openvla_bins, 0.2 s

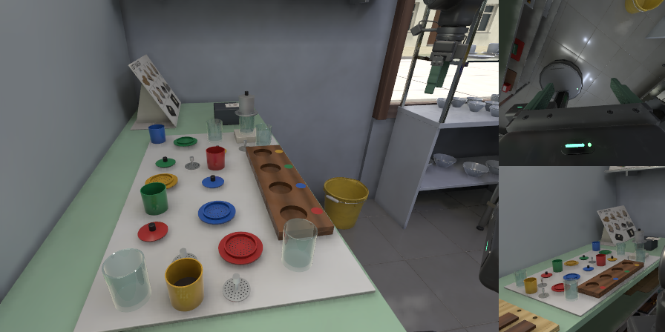R 534 -231 789, -1 89 46, 67 -34 66, 110. Base. Camera 409, 1 -89 -46

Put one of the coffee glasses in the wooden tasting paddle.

128 128 128 128 128 128 255 137 114 135
